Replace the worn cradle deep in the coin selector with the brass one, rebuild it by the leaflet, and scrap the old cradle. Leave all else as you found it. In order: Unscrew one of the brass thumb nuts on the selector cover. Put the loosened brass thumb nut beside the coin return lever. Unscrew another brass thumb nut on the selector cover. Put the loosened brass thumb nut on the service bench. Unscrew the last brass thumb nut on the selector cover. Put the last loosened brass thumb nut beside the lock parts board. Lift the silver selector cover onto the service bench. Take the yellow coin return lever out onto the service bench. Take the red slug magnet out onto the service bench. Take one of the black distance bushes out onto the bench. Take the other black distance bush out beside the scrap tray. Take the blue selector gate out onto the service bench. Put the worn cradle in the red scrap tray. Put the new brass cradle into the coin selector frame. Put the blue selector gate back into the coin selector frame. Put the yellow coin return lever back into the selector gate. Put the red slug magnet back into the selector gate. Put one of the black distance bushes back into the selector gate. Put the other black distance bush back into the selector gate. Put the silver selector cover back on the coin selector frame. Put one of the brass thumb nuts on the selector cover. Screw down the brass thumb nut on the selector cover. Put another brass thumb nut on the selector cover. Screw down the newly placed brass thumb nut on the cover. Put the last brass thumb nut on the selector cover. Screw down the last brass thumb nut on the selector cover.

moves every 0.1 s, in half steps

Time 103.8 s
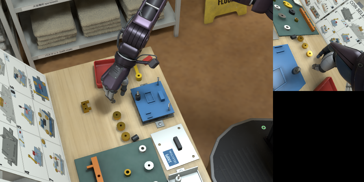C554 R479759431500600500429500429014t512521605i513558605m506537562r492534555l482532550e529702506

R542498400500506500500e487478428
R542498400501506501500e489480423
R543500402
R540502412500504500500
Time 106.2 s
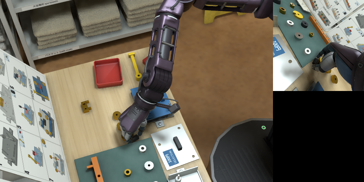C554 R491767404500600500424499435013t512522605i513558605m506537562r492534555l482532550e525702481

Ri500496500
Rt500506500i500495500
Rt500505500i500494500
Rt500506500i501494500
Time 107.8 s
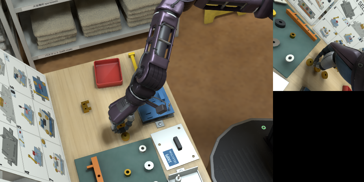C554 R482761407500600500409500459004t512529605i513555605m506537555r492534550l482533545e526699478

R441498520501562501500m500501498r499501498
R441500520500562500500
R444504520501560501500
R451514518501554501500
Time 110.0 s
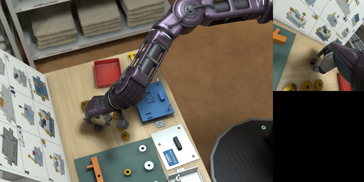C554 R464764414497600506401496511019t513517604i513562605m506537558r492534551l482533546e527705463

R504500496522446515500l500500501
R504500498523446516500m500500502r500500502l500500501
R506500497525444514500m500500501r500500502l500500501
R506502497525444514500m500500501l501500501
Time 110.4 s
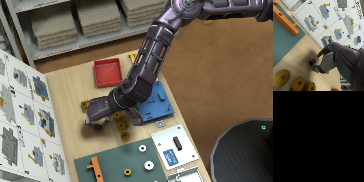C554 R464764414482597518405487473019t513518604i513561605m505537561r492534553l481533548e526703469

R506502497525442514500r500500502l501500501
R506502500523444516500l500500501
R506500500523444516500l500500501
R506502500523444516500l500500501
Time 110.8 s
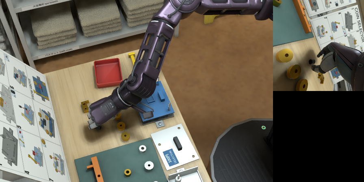C554 R464764414464590523424486436018t513518604i513561605m505537562r492534555l482533549e525702475

R506502500523444513500e496508534
R506502500523444513500
R504502501522446515500
R506502500522450515500e500504527
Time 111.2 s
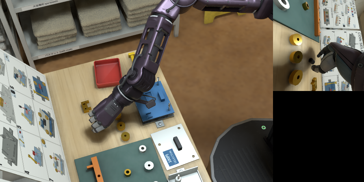C554 R464764414447582520455493411018t513518604i513561605m505537562r492534555l482533550e525703480

R504502501519458512500
R503500500512472508500
R501498499506484505500
hold
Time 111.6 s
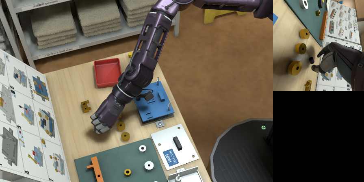C554 R464765414438577515476499403018t513518604i513561605m505537562r492534555l482533550e525703483

hold
R503498500
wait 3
R500512500500498500500
R499524501
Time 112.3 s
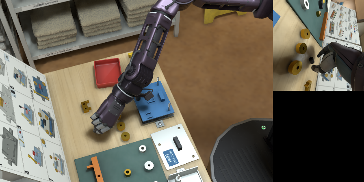C554 R464765414438577515477500403018t513518604i513561605m505537562r492534555l482533550e525703483

R499526501
R500516500
hold
hold
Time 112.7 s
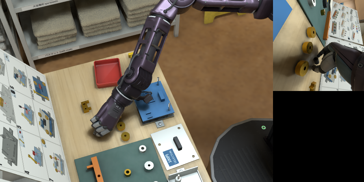C554 R463769414438577514477500403018t512518604i513561605m505537562r492534555l482533550e524706483

hold
Rt501501500
Rt501506499i501495499m500500499r500500499
Rt501505499m500500497r500500497l501500498
hold
Rm500500497
Ri500499500r500501498l500500498
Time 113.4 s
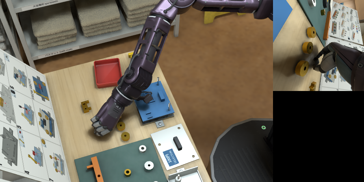C554 R463769414438577514477500403012t513523603i513557604m505537558r492534552l482533548e524706483

Rt501501500i500499500m500500498
Rt501502500i500498500
R501490499t500502500r500500499l500501499
R503472497i500498500
R503456500498502496500t500503500i500497500e503476508
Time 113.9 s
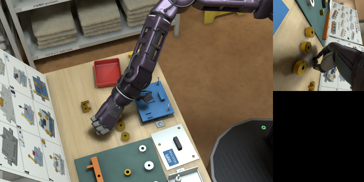C554 R463767414438577514477500403009t513524603i513556604m505537557r492535550l482534546e525705483

R507454507494506486500t500504500i500496500m500501499r500500499l500500499e504478517
R508466510489508482500t500501501i499499501m500500506r500499505l500499505e504480517
R505484507492504488500t500501501i500499501e502490510
Rt500501501i500498501m500500505
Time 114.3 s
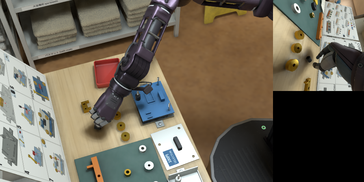C554 R464761415445583512474497404006t513527604i513554605m505536561r492534554l482533549e525701486

Rt500503500i500496500
Rt500504500i500495500
Rt500504500i501494500
Rt500504500i501495500
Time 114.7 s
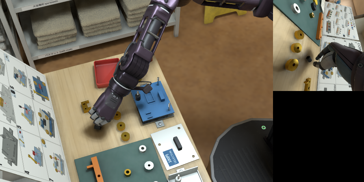C554 R464761415446583512474497404000t513530604i513549606m505537562r492534555l482533550e525701486

Rt500504500i501494500
Rt500491500i499505500
Rt500486500i499514499
hold
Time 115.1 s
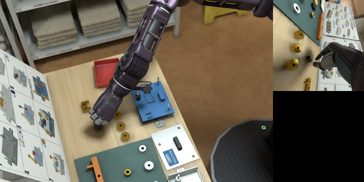C554 R464761415446583512474497404005t513526605i513550606m505537562r492534555l482533550e525701486

Ri499509500
hold
hold
R501502499501500501500
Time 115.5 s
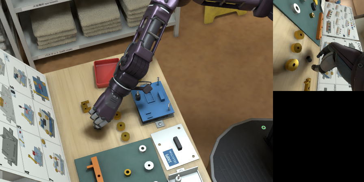C554 R464761415446583512474497404017t513519604i513559606m505537562r492534555l482533550e525701486

R501516493505498507500
R499528489508496510500
R500532492508496510500
R500528494505496507500
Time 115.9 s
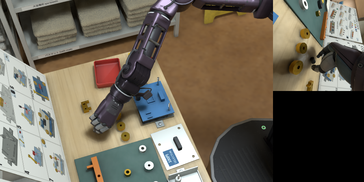C554 R463766414441579514476500403017t513519604i513559606m505537562r492534555l482533550e525704484

R501520499
R501514499
hold
hold
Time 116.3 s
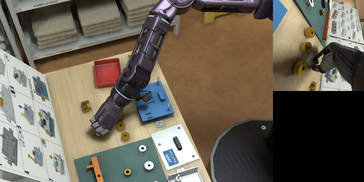C554 R463769414440579514477500403017t513519604i513559606m505537562r492534555l482533550e524707483

R504498498
hold
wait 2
Rt500505500i500494500
hold
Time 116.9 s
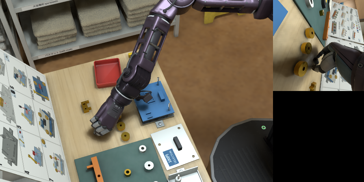C554 R463769414440579514477500403015t513520604i513558606m505537562r492534555l482533550e524707483

Ri500493500
Rt500504500i501493500
Rt500504500i501493500
Ri501493500
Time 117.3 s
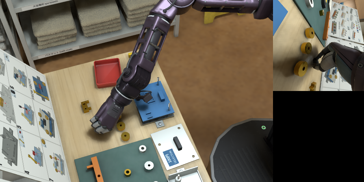C554 R463769414440579514477500403006t513525605i513550606m505537562r492534555l482533550e524707483

Rt499501500i500496499
Rt500506498i501492497m500500499r500500499l501500499
Rt501511496i502489495m500500497r500500497l501500498
Rt502514496i502489495
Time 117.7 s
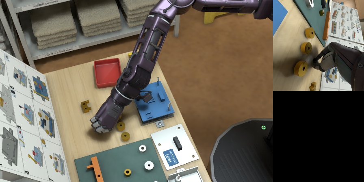C554 R463769414440579514477500403005t513525604i513548606m505537561r492534554l482533549e524707483

Ri502488496m500500497l500500498
Rm500500497r500500498l500500498
R501492499r500500498
R501476499i502487495m500500497r500500498l500500498
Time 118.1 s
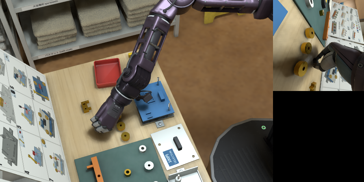C554 R463769414440579514477500403004t513526604i513548606m505537558r492534551l482533547e524707483

R501460501500502497500
R505458507494506489500m500500498r500500498l500501498
R509464514486510477500m500500498r500500498
R512478522477514463500
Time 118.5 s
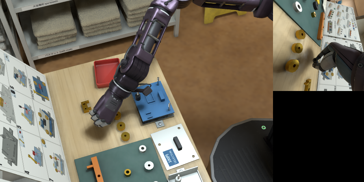C554 R464762415447584513473498404004t513525604i513548606m505537555r492534549l482534545e525702485

R511488529472518453500m500500498r500501498l500501498
R514496532469520448500
R514498532469520445500
R516498533469520445500
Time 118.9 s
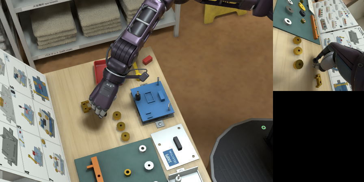C554 R467761421479598499459490409004t513525604i513548606m505537553r492535547l482535543e525705493

R516500533468520446500m500501499r499501500
R517500532468522446500
R516502533468522446500
R516502533468520446500
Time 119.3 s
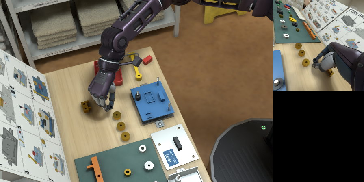C554 R471761427514596477442489419005t513525604i513548606m505538553r491535547l482535543e526713501

R516504533469520448500e507532528
R517504532469520448500
R516506530472518450500
R513512525477514460500
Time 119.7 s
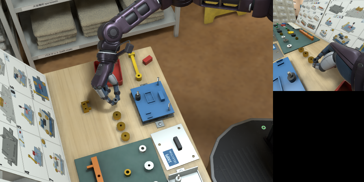C554 R475761432541579455429496429005t513525604i513548606m505538553r491535547l482535543e527720506

R509518517484512472500
R507526507492506485500
R504530501
R504528498
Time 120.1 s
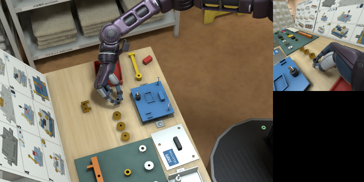C554 R476765435548570447426500433005t513525604i513548606m505538553r491535547l482535543e528725507

R501518499
R503508500
hold
hold
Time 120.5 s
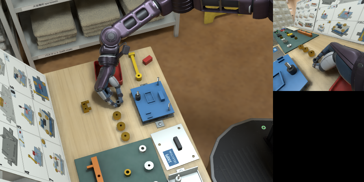C554 R476768435548570447426500433005t513525604i513548606m505538553r491535547l482535543e528727506

hold
Rt501508498i501492497
Rt500502500i500498500
Rt500498500i500501500
Rt500497500i500503500
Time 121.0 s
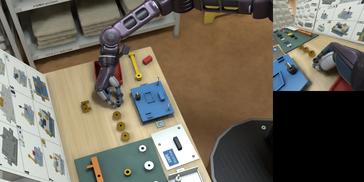C554 R476768435548570447426500433007t513524605i513549606m505538552r491535547l482535543e528727506

Rt500494500i499508499m500500501r500500501l500500501
Rt500492500i499512499m500499504l501498502
Rt500496500i499508500m500499506r500499505l501498503
Rt500501500m500498505r500499504l500499502
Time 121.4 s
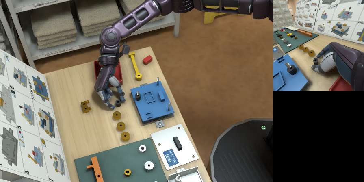C554 R476768435548570447426500433018t513517605i512559605m505537556r491535549l482533545e528727506

R503492497t500502500m500499504l500500502
R503470497m500499503r500500502l500500503
R501446499m500500502
R501432501m500500502r500500502
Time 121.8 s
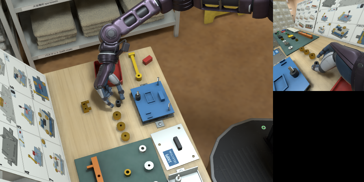C554 R476763434548570447426500433016t513519605i512560606m505536560r491534553l482533548e528724507

R506430500502498504500r500500502l500500501
R514428499508492512500m500501501l500500501
R524432497515484525500m500501501
R534452498524476536500
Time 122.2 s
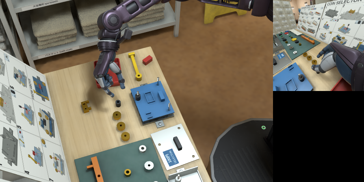C554 R478750435545576453429498430016t513519605i512560606m506536562r491534555l482533549e529716510

R542476498529470542500l501500501
R545492498532468545500
R545494498531468547500
R547496496532468548500
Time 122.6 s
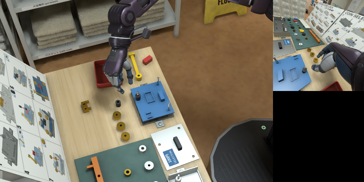C554 R486748435526594478446495416016t513519605i512560606m506536562r491534555l482533550e531708514

R545502498530470544500
R540520498526474537500e508476510
R531540498518480527500
R518560498511488515500
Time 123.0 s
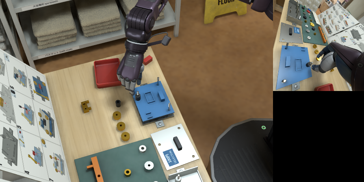C554 R492752436502600498463499407016t513519605i512560606m506536562r491534555l482533550e532704516

R507564498
R503550500
R501528499
R503510500
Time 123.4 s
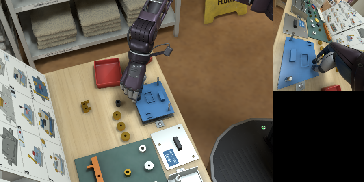C554 R493762436500600500465500406016t513519605i512560606m506537562r491534555l482533550e531708515

hold
hold
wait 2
Rt500506500i501493500
hold
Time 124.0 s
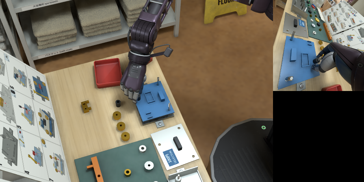C554 R493762436500600500465500406012t513522605i513557606m506537562r491534555l482533550e531708515

Rt500505500i501493500
Rt500505500i501493500
Rt500505500i501493500
Rt500501499i500495499
